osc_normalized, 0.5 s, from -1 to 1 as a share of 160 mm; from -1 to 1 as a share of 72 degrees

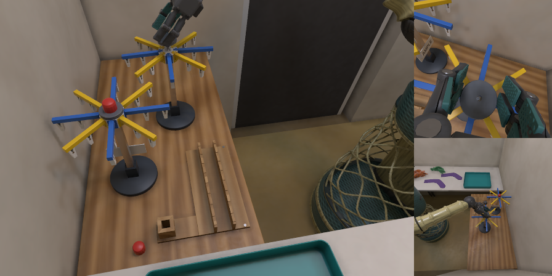R 890 -447 1070, 62 -13 -77, -20 -98 0, 57. Base. Camera 1056 314 1497, -24 -60 -76, -93 37 0

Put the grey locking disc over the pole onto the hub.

[0.004, -0.009, -0.075, 0.000, 0.000, 0.000, 0.15, 0.000, 0.000, 0.000]
